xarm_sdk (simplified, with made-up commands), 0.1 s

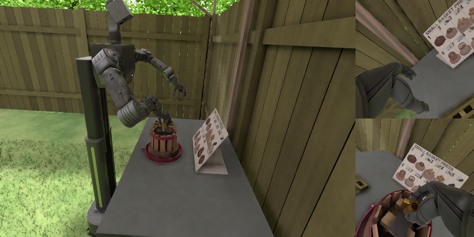R 347 -33 212, -4 24 -97, 99 12 -1, 24, tips 13 19 104, 20 55 105, 4 58 104, -9 36 47, -18 35 43. L 430 335 301, 0 0 -100, -100 0 0, 66, tips 13 1 104, 20 -79 105, 5 -78 105, -8 -34 55, -18 -33 50. Base. Camera 438 -1118 715, -1 92 -39, 100 3 5
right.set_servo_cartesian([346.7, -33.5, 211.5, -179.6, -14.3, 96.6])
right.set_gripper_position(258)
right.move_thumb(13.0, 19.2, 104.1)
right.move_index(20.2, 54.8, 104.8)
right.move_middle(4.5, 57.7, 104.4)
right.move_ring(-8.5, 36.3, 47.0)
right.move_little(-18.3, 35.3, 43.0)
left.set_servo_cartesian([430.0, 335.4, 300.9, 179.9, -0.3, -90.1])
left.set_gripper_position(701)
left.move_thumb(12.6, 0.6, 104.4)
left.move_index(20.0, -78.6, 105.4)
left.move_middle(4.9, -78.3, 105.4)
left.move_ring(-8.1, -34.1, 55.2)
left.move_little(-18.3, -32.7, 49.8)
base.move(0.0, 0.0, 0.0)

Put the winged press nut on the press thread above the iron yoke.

right.set_servo_cartesian([345.9, -33.3, 209.1, -179.5, -14.2, 96.5])
right.set_gripper_position(245)
right.move_thumb(12.8, 18.2, 104.1)
right.move_index(20.2, 55.8, 104.7)
right.move_middle(4.5, 58.9, 104.5)
right.move_ring(-8.7, 35.7, 46.6)
right.move_little(-18.0, 35.3, 43.0)
left.set_servo_cartesian([429.9, 335.3, 301.2, 179.9, -0.2, -90.1])
left.move_thumb(12.5, 0.7, 104.4)
left.move_index(19.8, -78.7, 105.4)
left.move_middle(4.9, -77.9, 105.4)
left.move_ring(-8.2, -34.2, 55.0)
left.move_little(-18.1, -32.7, 49.5)
base.move(-0.2, -0.1, 0.0)
